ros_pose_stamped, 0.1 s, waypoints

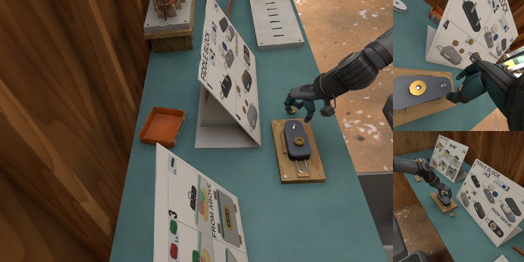R 485 38 88, -1 1 -100, 73 -69 -2, 24, tips 12 13 105, 12 65 106, 5 36 62. Base. Camera 675 615 724, 10 -65 -76, -99 -2 -12
pose: {position: {x: 0.4855, y: 0.0380, z: 0.0878}, orientation: {x: -0.918, y: -0.396, z: 0.003, w: 0.007}}
gripper: {position: 0.0245}
thumb: {thumb_x: 0.0122, thumb_y: 0.0133, thumb_z: 0.1046}
index: {index_x: 0.0125, index_y: 0.0646, index_z: 0.1056}
middle: {middle_x: 0.0054, middle_y: 0.0362, middle_z: 0.0624}
base: {forward: 0.0000, left: 0.0000, turn_left: 0.000}

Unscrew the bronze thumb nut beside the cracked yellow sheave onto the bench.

pose: {position: {x: 0.4897, y: 0.0796, z: 0.0865}, orientation: {x: -0.995, y: -0.097, z: 0.000, w: 0.001}}
gripper: {position: 0.0252}
thumb: {thumb_x: 0.0122, thumb_y: 0.0134, thumb_z: 0.1046}
index: {index_x: 0.0125, index_y: 0.0653, index_z: 0.1056}
middle: {middle_x: 0.0054, middle_y: 0.0363, middle_z: 0.0618}
base: {forward: -0.0001, left: -0.0009, turn_left: 0.000}
